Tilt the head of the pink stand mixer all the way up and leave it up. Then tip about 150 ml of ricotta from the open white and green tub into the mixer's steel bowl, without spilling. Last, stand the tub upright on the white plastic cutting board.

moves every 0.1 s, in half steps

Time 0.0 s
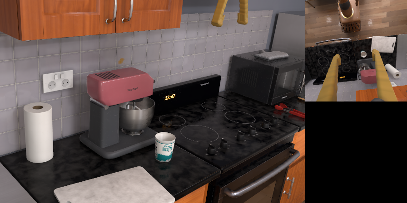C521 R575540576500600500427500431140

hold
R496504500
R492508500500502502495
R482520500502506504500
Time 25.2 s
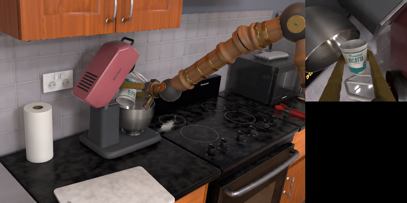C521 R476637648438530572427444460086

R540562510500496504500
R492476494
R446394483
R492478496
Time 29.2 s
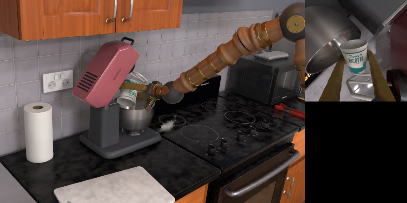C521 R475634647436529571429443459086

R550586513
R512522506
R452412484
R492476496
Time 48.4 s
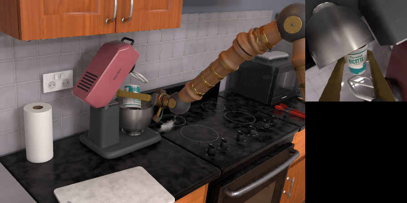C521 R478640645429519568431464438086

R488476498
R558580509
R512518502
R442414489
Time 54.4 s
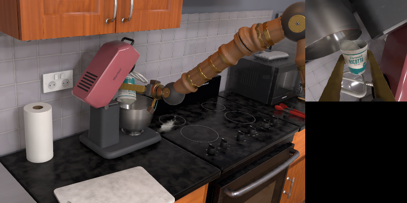C521 R474633644431521569429465439086

hold
hold
hold
hold
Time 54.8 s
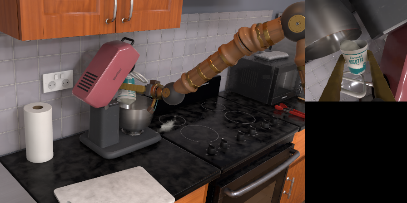C521 R474632644431521569429465439086

R502502498508496498500
R504504496516492496500
R504504496518490496500
R510512496516490496500
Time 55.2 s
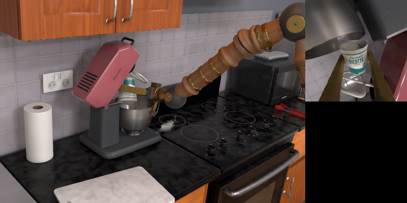C521 R474633643428517568431471434086

R532544502510494498500
R542556508
R486478498
R432404489
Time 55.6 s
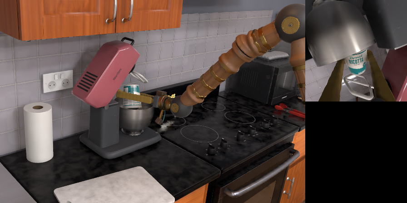C521 R480641644426513566433476429086

R488480496
R562580509
R514518502502498502500
R440414491
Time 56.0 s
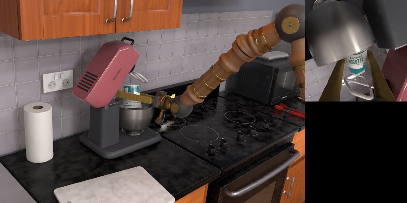C521 R477638644425512565434476429086

R486478498
R560578509
R512516500
R440414489
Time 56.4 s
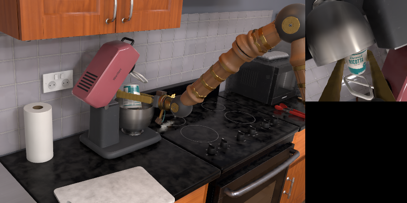C521 R480641644426514566433476430086

R486478498
R560578509
R514516502
R440414491
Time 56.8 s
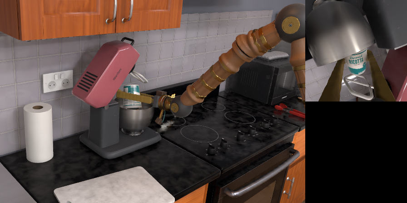C521 R477638643425512565434476429086

R486478498
R560578509
R512516502
R438414491
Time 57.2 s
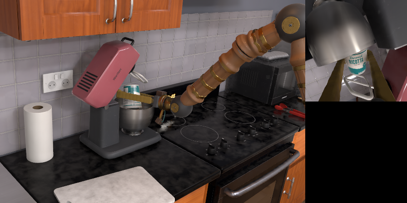C521 R477638644425512565434476429086

R486476498
R560576509
R514516502
R440414491
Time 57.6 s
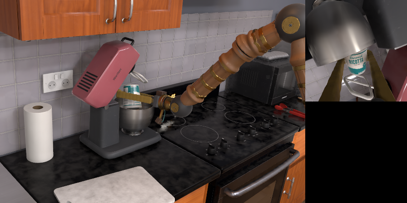C521 R479641644426514566433476430086

R486478498
R560578509
R512516502
R438414491
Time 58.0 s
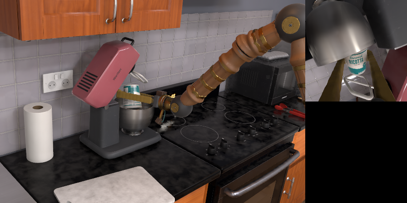C521 R477638644425512565434476429086

R486478498
R560578509
R514516502
R440412491
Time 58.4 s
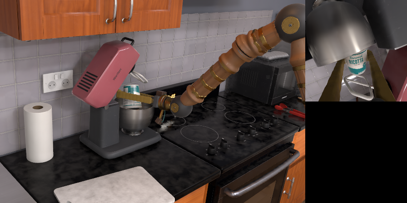C521 R477638644425512565434476429086

R486476498
R560578509
R512516502
R438414489
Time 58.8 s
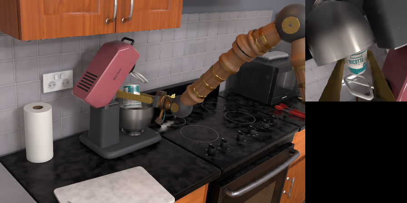C521 R477638644425512565434476429086

R486478496
R560578509
R512516504
R440414491
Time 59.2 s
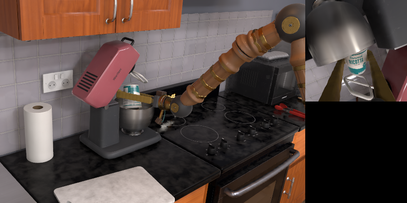C521 R477638643425512565434476429086

R486478498
R560578509
R512516502
R440412491
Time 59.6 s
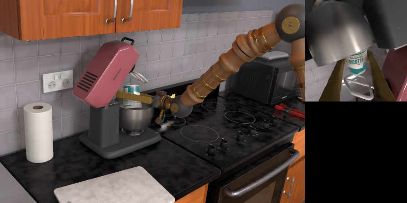C521 R477638643425512565434476429086

R486476498
R560578509
R512516502
R438412491
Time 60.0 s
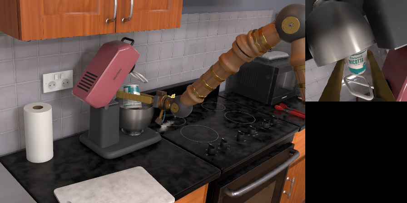C521 R477638643425512565434476429086

R486476498
R560578509
R512518502
R438414491
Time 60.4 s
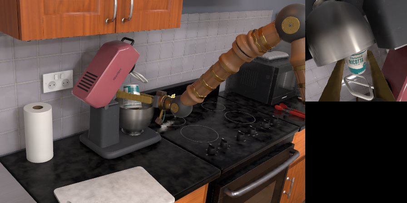C521 R477638644425512565434476429086

R484474498
R560578509
R528538504
R460440492
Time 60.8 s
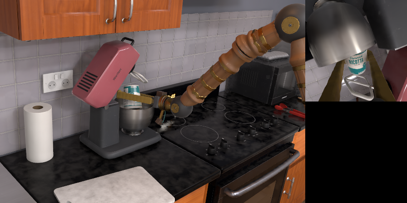C521 R480642644426514566433476430086

R452430492
R482470494
R498494498
hold
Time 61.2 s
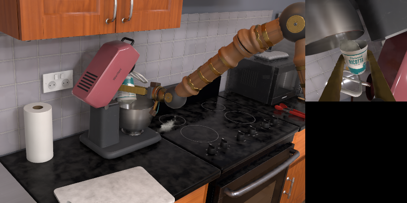C521 R473631642426514566433476430086

hold
hold
hold
hold
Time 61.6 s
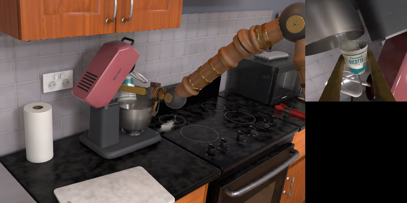C521 R472631642426514566433476430086

hold
hold
hold
hold
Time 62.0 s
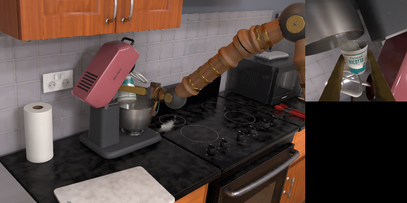C521 R472631642426514566433476430086

hold
hold
R536548508
R558580511
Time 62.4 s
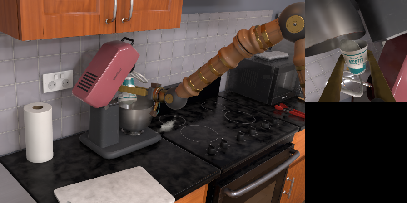C521 R473632643426514566433476430086

R498496500
R436410491
R488482498
R562580509
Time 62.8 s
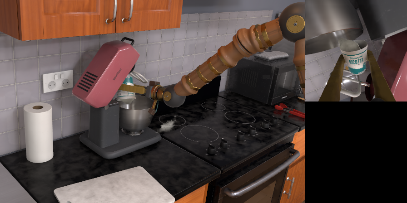C521 R474633643427516567432476431086

R514518502
R440414491
R486478496
R560578509
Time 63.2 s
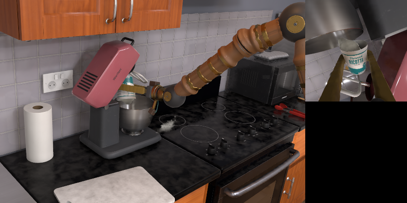C521 R474633643427516567432476431086

R514518502
R440414491
R486476498
R560578509
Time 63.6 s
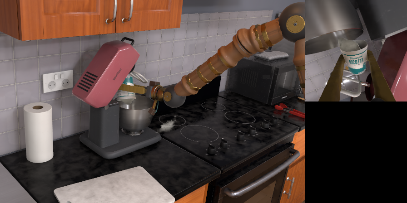C521 R474633643427516567432476431086

R514518502
R440414491
R486476498
R560578509
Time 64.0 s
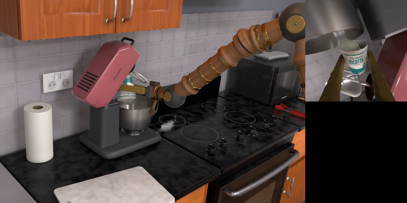C521 R472630643427514566432476430086

R512516502
R440414491
R486478496
R560578509
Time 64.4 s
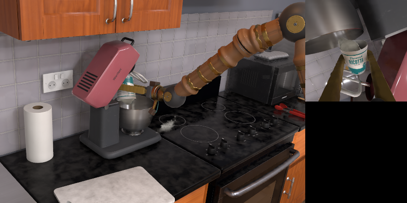C521 R474633643427516567432476431086

R512516502
R440414491
R486476498
R560576509
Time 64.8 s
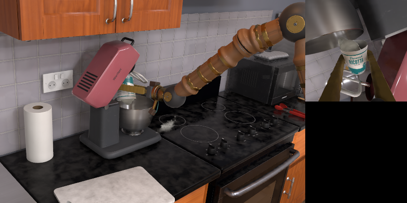C521 R474633643427516567432476431086

R512516502
R438414491
R486478498
R560578509
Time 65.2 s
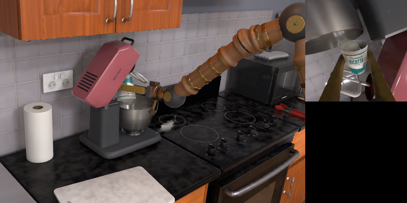C521 R474633643427516567432476431086

R512516502
R440412491
R486476498
R560578509
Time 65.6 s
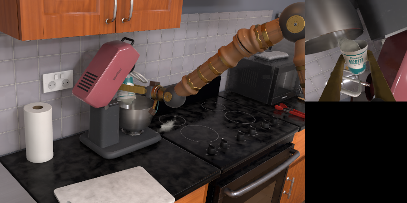C521 R474633643427516567432476431086

R512516502
R440414491
R486478498
R560576509
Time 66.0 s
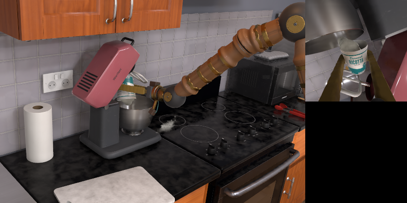C521 R472631643427514566432476430087

R512514502
R438414491
R486478498
R560576509
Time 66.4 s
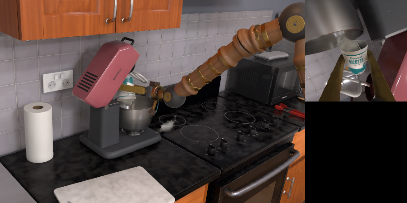C521 R474633643427516567432476431086

R512516502
R438414491
R486476498
R560576509
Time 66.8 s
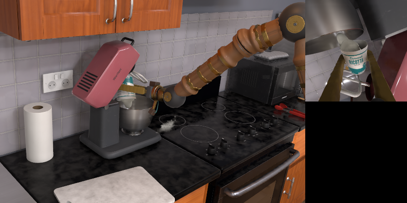C521 R472631643427514566432476430087

R512516502
R438414491
R486476498
R560576509
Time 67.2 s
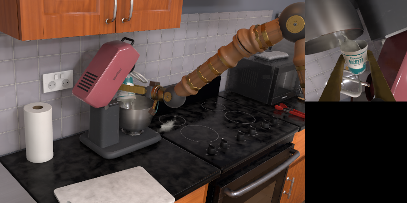C521 R472631643427514566432476430087

R512516502
R438414489
R486478496
R560576509
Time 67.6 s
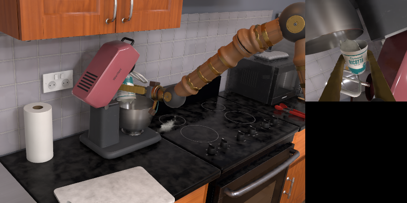C521 R474633643427516567432476431087

R512516502
R438412491
R484474498
R560578509
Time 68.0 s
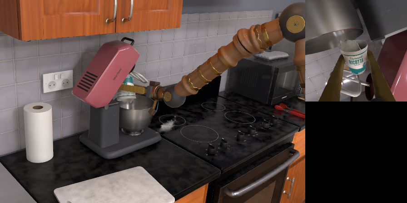C521 R474633643427516567432476431087

R528538504
R458442494
R452432492
R482470494
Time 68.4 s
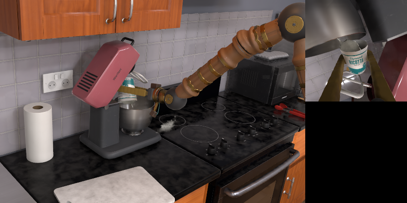C521 R473632643427515566432476431087

hold
hold
hold
hold
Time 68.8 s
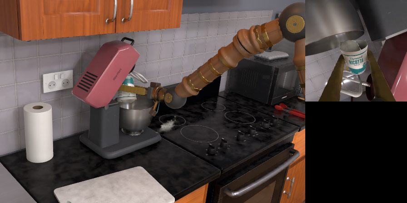C521 R472631642426514566433476430086

hold
hold
hold
hold
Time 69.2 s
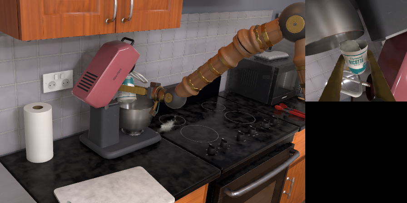C521 R472631642426514566433476430086

hold
R500498500
hold
hold
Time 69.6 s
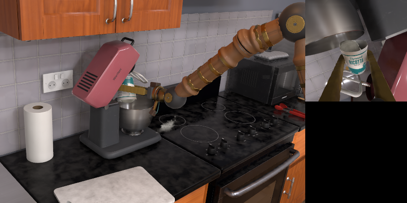C521 R472631642426514566433476430086

hold
hold
hold
hold
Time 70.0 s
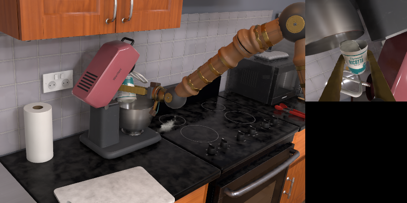C521 R472631642426514566433476430086

hold
hold
R536548508
R560580511
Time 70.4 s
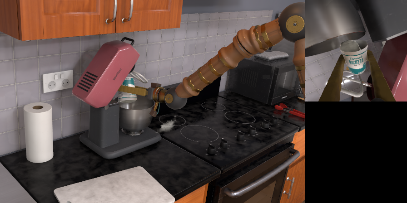C521 R475635643427515566432476430086

R498496500
R436408489
R488480496
R562580509
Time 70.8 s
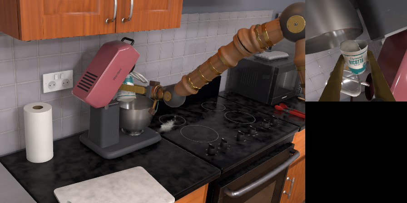C521 R474633643427516567432476431087

R514518502
R440414491
R486478498
R560578509
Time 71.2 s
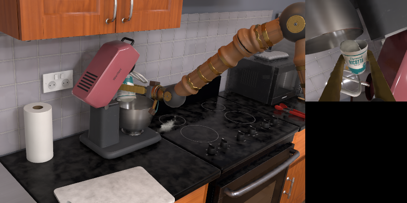C521 R472630643427514566432476430087

R512516502
R438414491
R486478496
R562578509
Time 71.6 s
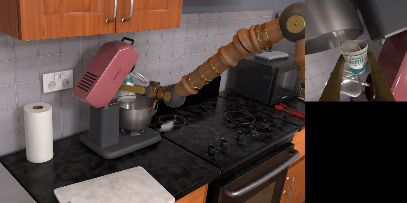C521 R474633643427516567432476431087

R514516502
R438414491
R486478498
R560578509
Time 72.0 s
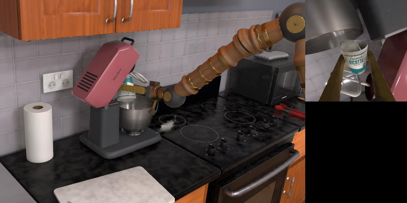C521 R474633643427516567432476431087

R512516502
R440414491
R486478498
R560578509
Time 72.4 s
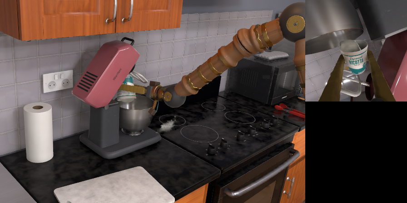C521 R474633643427516567432476431087

R512516502
R438414491
R486478498496504496500
R560578509
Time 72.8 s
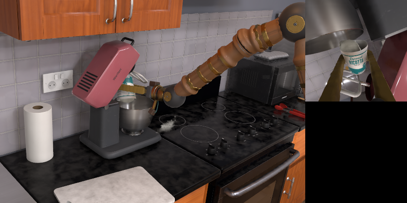C521 R474633643427516567431476431087

R512516502
R440412491
R486476496
R560578509
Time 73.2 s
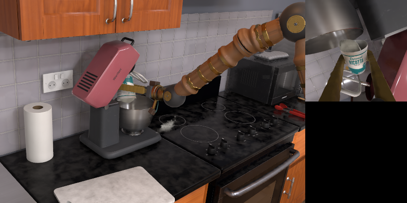C521 R472630643427515567432476431087

R512518502
R440412491
R486476498
R560576509
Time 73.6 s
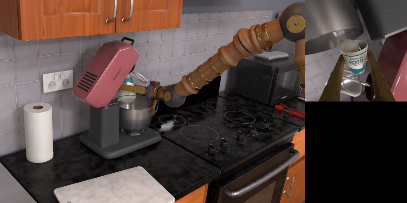C521 R474633643427516567431476431087

R512516502
R438412491
R484476496
R560578509
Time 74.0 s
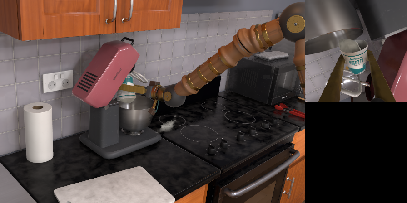C521 R474633643427516567431476431087

R512516502
R438412491
R484476498
R560576509
